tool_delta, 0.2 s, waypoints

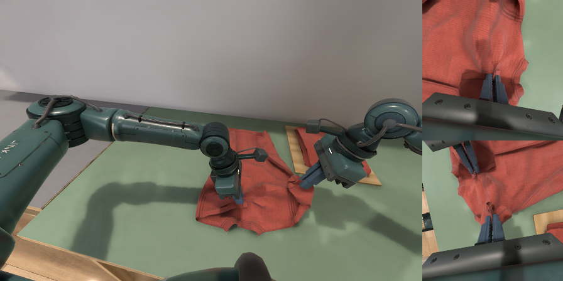R 237 351 267, -33 94 7, 20 0 98, 4. L 79 424 270, 34 94 -7, -19 0 -98, 5. Base. Head 11 39. Camera 457, 0 63 78, 100 0 0

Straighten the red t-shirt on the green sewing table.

R500500500499501500501 L492504509502499501495 B500500500 E500501
